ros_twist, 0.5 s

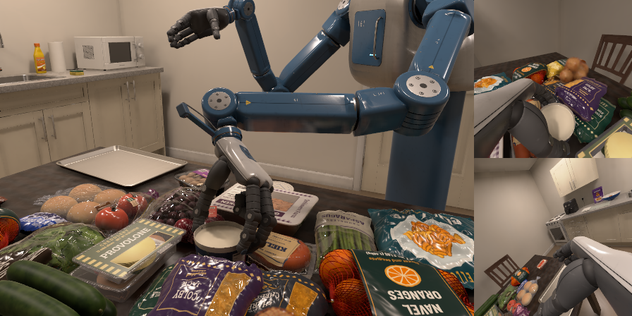R 765 -146 1194, 40 78 -49, 89 -45 2, 136, tips 21 -15 175, 30 148 177, 6 149 178, -18 150 173, -40 147 146. L 852 583 832, 42 29 -86, 57 -82 0, 99, tips 21 -7 177, 33 -128 178, 9 -127 178, -14 -57 94, -30 -55 84. Camera 1001 1211 1195, -26 -91 -31, -96 28 0

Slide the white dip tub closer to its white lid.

right_twist: {linear: {x: 0.000, y: 0.000, z: 0.000}, angular: {x: 0.00, y: 0.00, z: 0.00}}
right_gripper: {position: 0.136}
right_thumb: {thumb_x: 0.000, thumb_y: 0.000, thumb_z: 0.000}
right_index: {index_x: 0.000, index_y: 0.000, index_z: 0.000}
right_middle: {middle_x: 0.000, middle_y: 0.000, middle_z: 0.000}
right_ring: {ring_x: 0.000, ring_y: 0.000, ring_z: 0.000}
right_little: {little_x: 0.000, little_y: 0.000, little_z: 0.000}
left_twist: {linear: {x: 0.000, y: 0.000, z: 0.000}, angular: {x: 0.00, y: 0.00, z: 0.00}}
left_gripper: {position: 0.080}
left_thumb: {thumb_x: 0.002, thumb_y: -0.034, thumb_z: -0.002}
left_index: {index_x: -0.002, index_y: 0.019, index_z: 0.000}
left_middle: {middle_x: 0.000, middle_y: 0.019, middle_z: -0.001}
left_ring: {ring_x: 0.000, ring_y: 0.000, ring_z: -0.011}
left_little: {little_x: 0.001, little_y: -0.003, little_z: -0.011}
